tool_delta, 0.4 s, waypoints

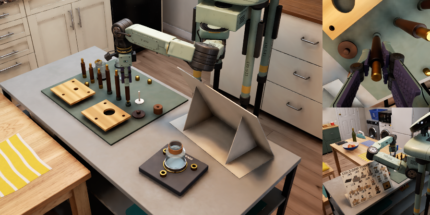R -160 885 1435, 0 100 0, -15 0 99, 18. Base. Camera 1828, -1 58 81, 100 1 0

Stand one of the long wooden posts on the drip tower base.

R498447458500500500494
